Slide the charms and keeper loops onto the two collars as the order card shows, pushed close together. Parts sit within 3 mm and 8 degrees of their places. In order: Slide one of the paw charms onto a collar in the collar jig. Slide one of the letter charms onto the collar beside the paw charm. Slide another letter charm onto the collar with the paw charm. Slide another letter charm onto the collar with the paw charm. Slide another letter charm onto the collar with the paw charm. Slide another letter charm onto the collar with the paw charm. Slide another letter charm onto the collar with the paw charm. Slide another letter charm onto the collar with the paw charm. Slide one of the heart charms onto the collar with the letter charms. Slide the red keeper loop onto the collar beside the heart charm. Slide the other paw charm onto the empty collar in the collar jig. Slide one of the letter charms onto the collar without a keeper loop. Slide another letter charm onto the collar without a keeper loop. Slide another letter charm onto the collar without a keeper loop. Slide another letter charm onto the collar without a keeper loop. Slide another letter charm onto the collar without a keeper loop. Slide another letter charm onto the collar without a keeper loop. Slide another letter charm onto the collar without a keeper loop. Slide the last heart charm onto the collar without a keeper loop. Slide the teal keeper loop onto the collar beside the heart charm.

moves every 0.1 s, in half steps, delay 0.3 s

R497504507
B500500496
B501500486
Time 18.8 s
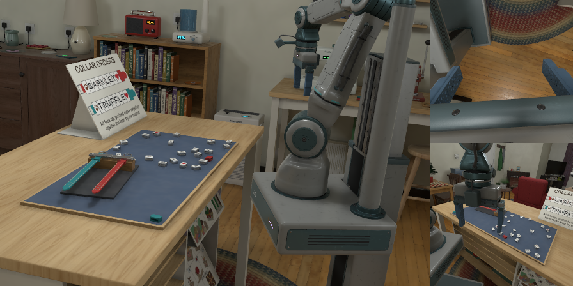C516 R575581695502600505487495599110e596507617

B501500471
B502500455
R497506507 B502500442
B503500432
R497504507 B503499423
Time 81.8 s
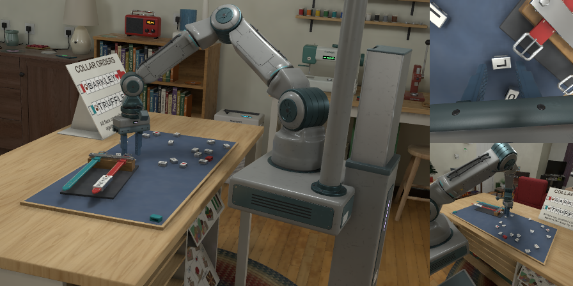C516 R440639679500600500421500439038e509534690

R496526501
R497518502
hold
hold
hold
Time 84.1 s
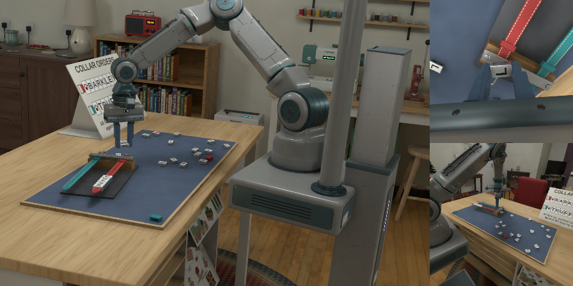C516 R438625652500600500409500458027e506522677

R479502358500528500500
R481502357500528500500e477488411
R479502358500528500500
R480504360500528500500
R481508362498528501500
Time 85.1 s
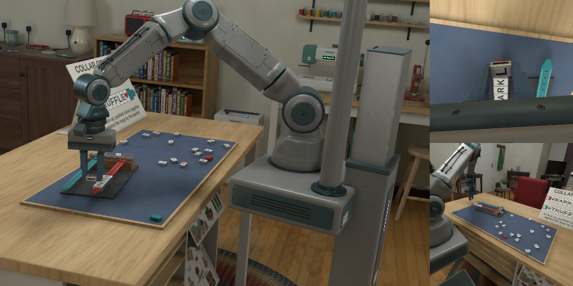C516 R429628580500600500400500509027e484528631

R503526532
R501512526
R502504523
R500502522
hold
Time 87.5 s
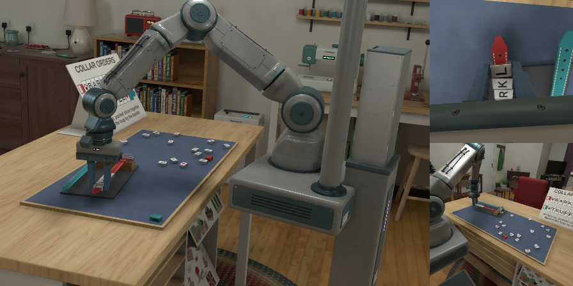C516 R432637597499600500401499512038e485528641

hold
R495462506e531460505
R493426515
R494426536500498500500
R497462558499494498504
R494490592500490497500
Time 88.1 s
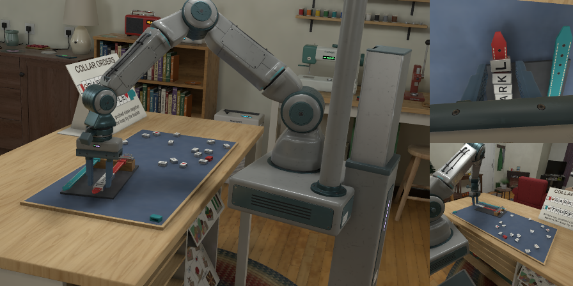C516 R431632598499600500401499511038e486527641

R492498621499486498500
R491500638500482500500
R491502641500482500500
R491504638500482500500
R491504638499482498500
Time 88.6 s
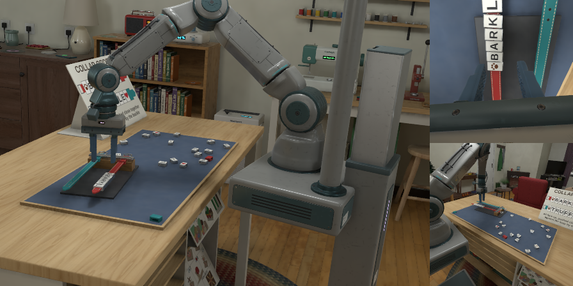C516 R431624619500600500400500504042e493522652

R493502639500482500500
R491502638500482500500e546496563
R491502638502480499500e545500561
R490504639502480499500
R490504639500482500500
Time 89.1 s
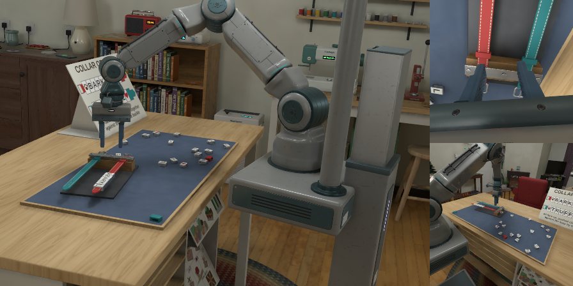C516 R430624654500600500401500488042e500524671

R491504638500482500500
R491502641500482500500
R488502640500482500500
R488506640500482500500
R489516637500482500500
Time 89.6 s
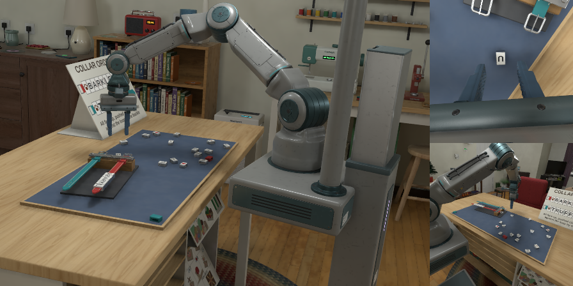C516 R429624689500600500404500471042e505532686

R489536625500484500500
R488556606501486502500
R487570572
R489568540503496500500
R490546514
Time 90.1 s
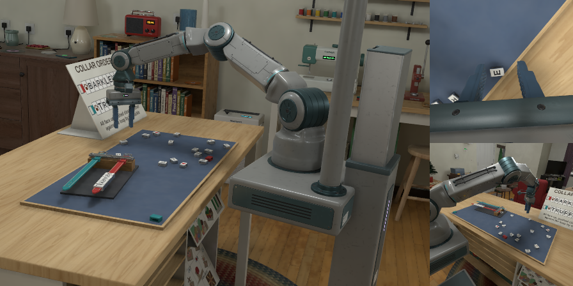C516 R428630724500600499410500456042e504552697

R492520506
hold
hold
hold
R493502505
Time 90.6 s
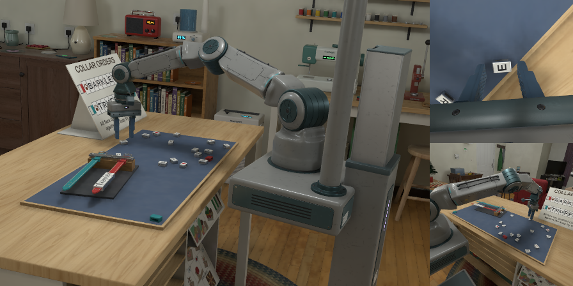C516 R427639729500600500411500455042e502559698

R492502506
hold
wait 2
R493512505
R492524506500502500500
R492532506
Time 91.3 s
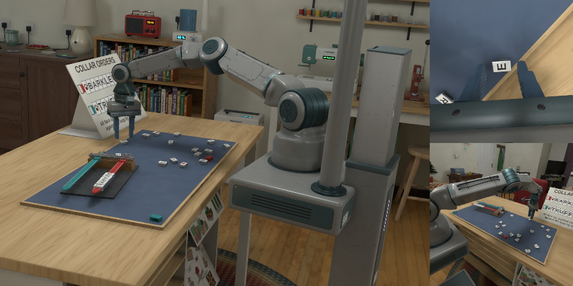C516 R427639729500600501411500455042e502560698

R493532505
R495526503
R493516505
R493508505
R493506505500500500478
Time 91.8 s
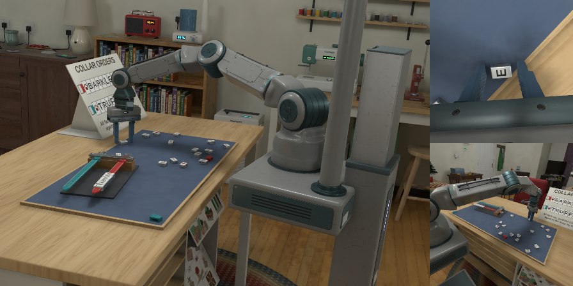C516 R427645729500600501410500456042e501563698

hold
hold
R495506506499500498500
hold
hold
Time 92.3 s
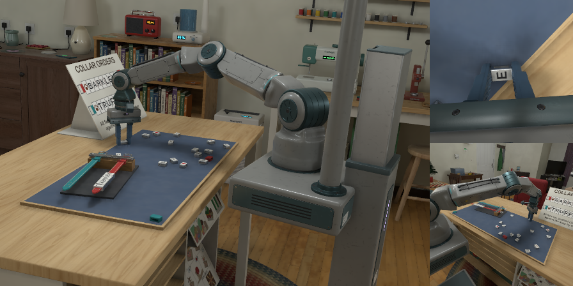C516 R427645729499600501410500456027e501563698

R493506505500500500490
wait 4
R496470498e535440512
R497436485500502500500
R496420449500504500500
R499438411499508498500
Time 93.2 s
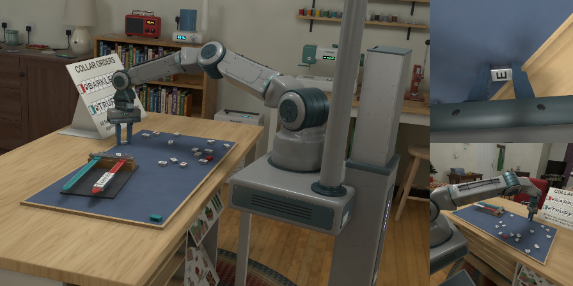C516 R427644729500600500410500456027e501562699

R498462382499512498500
R499480369500516500500
R500494361498516501500
R499502359498516501500
R500504361499516498500e510428452
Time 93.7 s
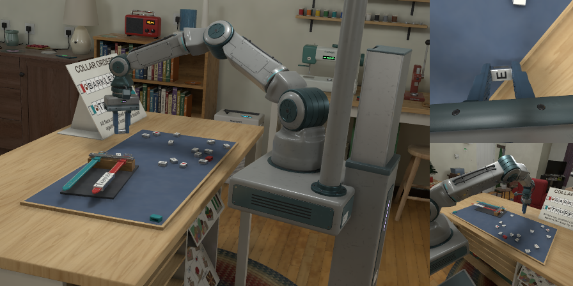C516 R428630706500600501407500463027e505543693

R499504362499516498500
R499502362500516500500
R499500362498516501500
R499502359498516501500
R497504360499518498500
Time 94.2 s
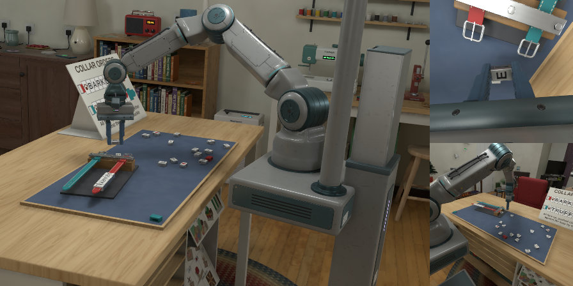C516 R428630673500600500403500475027e502533684

R497502360500518500500
R497502360500516500500
R500500361500516500500
R497502360500516500500
R497502360498516501500
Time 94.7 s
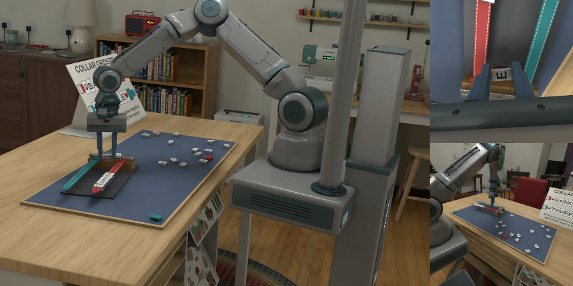C516 R428629634500600501400500491027e494526663

R499502359498516501500e490484419
R499504359498516501500
R499506362500514500500
R499518376500512500500
R499530401500508500500
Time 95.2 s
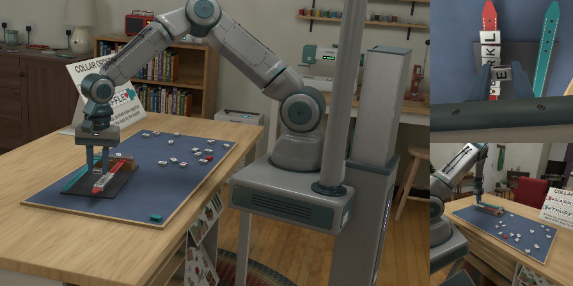C516 R429630599500600500400500506027e486527643

R498538448
R499536488
R501524519
R500510524
R499502523
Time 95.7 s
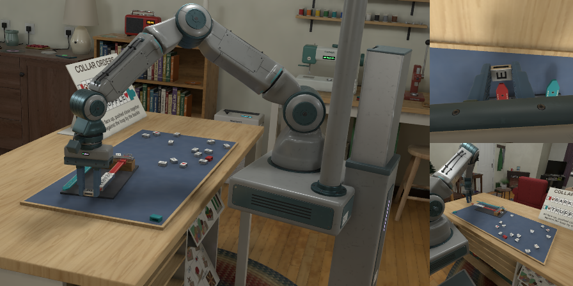C516 R429635578500600501401500512027e482532630

R502502520
R500502514
hold
hold
hold
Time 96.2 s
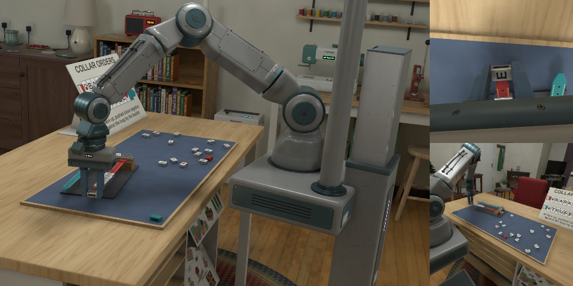C516 R430637583500600500401500512027e482532632

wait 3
R497504500
hold
hold
R497502500
hold
hold
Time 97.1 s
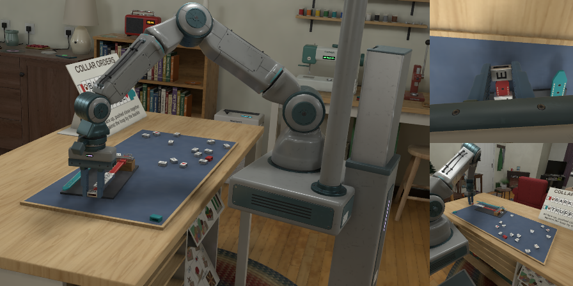C516 R430637584500600500401500512027e482531633

R500502514
R502502530
R502502548
R502502555
R500502546
R502502530500500500511
R499502513
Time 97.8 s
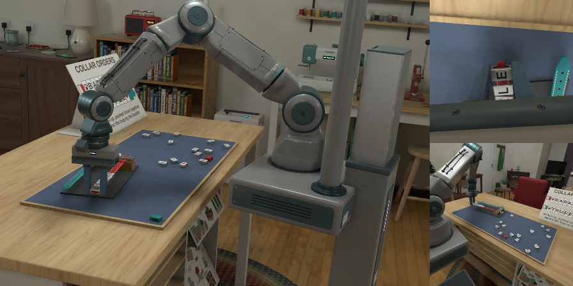C516 R431637590500600500401500512027e483530636

hold
hold
hold
hold
R497460507499504498500
R499424516499510498500
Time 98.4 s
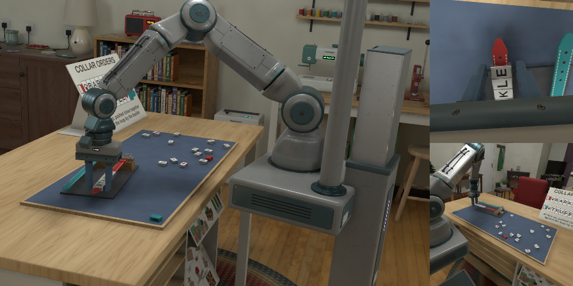C516 R431637596500600500401500512038e485528640

R505426538500524500500
R514462561500540500504
R520490591500570500500
R526498614500598500500
R529502621500614500500e567442519
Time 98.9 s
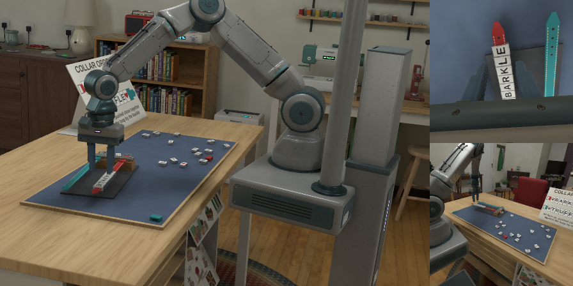C516 R433625600500600500403500523038e490522642

R528502620500618500500
R528504620500618500500
R529502619500618500500
R529502619500618500500
R528502620500616500500
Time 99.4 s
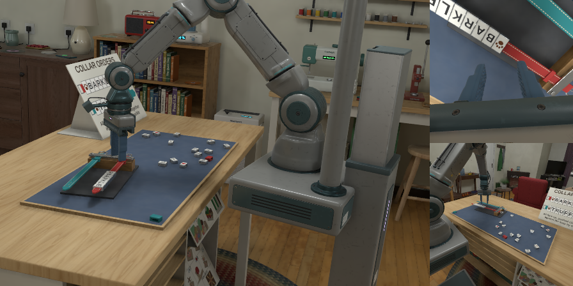C516 R441624631500600500465500594042e502511649

R529502619502616499500
R528502620502618499500
R528502620500618500500
R528504620500616500500
R529504619502616499500
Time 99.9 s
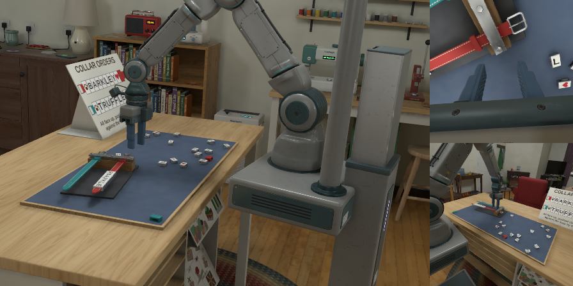C516 R448624658500600500554500584042e507508652

R529504619502618499500
R528502620503618500500
R529502621503618500500e518492519
R528502620501616502500
R528504620501616502500
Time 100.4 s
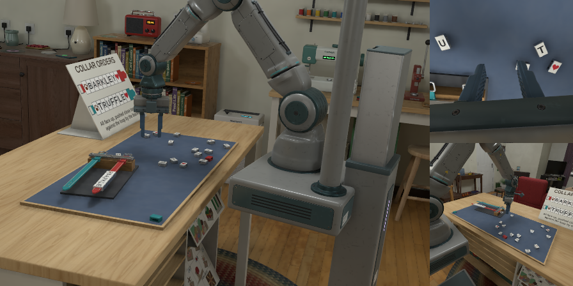C516 R456624688500600500600500497042e508509657

R528508620500616500500
R528514620502616499500
R527532615502606499500
R523552603502588499500
R514570573502558499500
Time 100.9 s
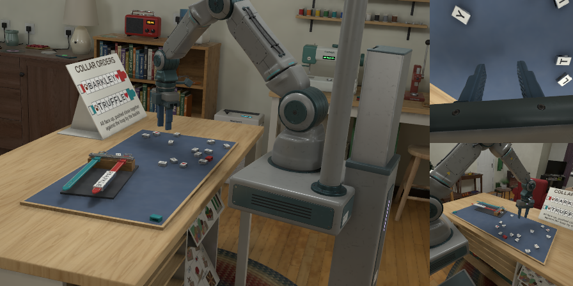C516 R465625721500600499540500408042e504517667

R504572541501530502500
R499548516501510502500
R497520507
hold
hold
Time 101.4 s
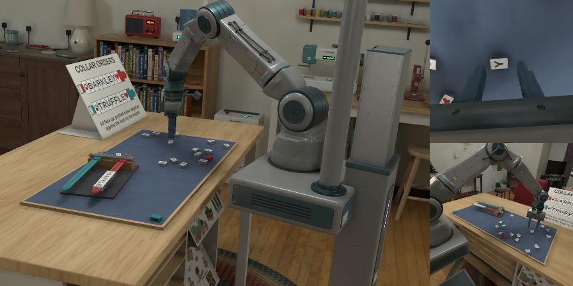C516 R469639737500600499495499400042e499531677

R497514502500502500500
R497526502
R497534502
R497532502
R498524504
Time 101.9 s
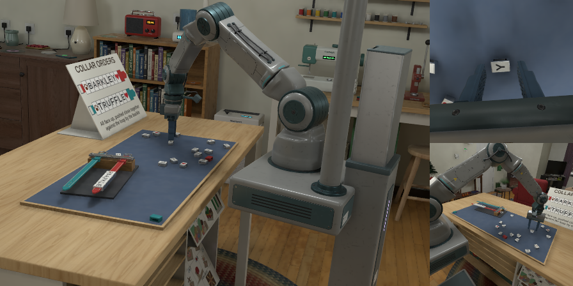C516 R469641737500600500494500400042e498531677

R498516504
hold
hold
R497506502500500500478
hold
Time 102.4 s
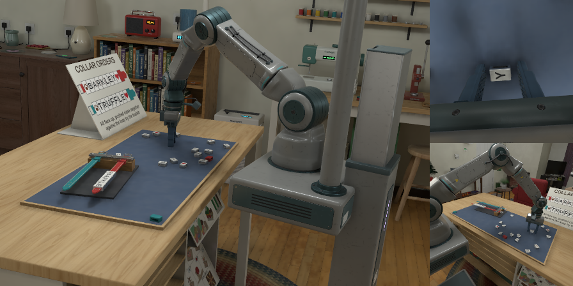C516 R469646737500600500494500400042e497535679

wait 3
R498506504502500499490
hold
hold
R498470497500498500500
R495438486500492500500
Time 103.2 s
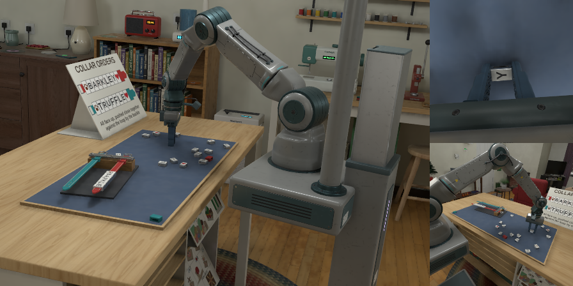C516 R469646737500600500494500400027e497535679

R487422453500472500500
R477438418499450498500
R470460394499422498500
R469480383499402498500
R468494378499390498500
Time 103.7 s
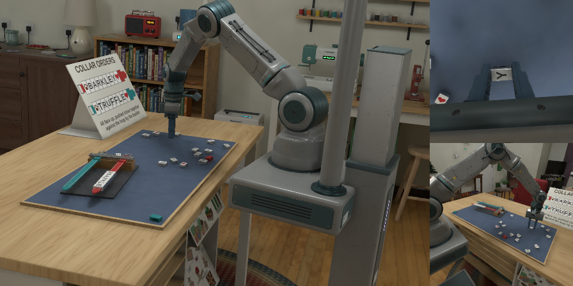C516 R468636733499600500502500400027e499527674

R466500378499388498500e544440455
R466502378499388498500
R466504378497388500500
R467504376497390500500
R466502378499390498500
